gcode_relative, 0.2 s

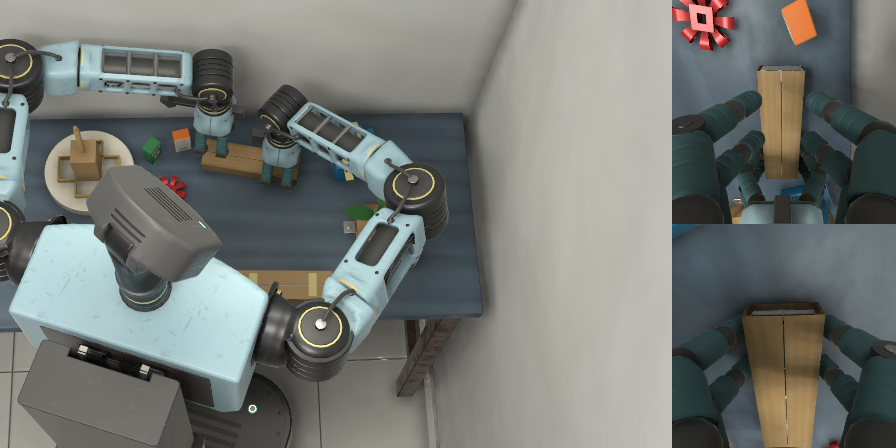R 469 -66 799, 0 0 -100, -99 -12 0, 47, tips 19 -31 130, 19 32 131, -19 32 132, -19 -31 131. L 456 50 876, 0 0 -100, 99 13 0, 32, tips 19 24 131, 19 -24 131, -19 -24 131, -19 23 131. Base. Camera -336 -277 2667, 36 4 -93, 29 -96 7

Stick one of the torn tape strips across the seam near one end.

T1 G91 G1 X0.0 Y0.0 Z0.0 A0.0 B0.0 C0.0 S31.8
T2 G91 G1 X0.0 Y0.0 Z0.0 A0.0 B0.0 C0.0 S31.1
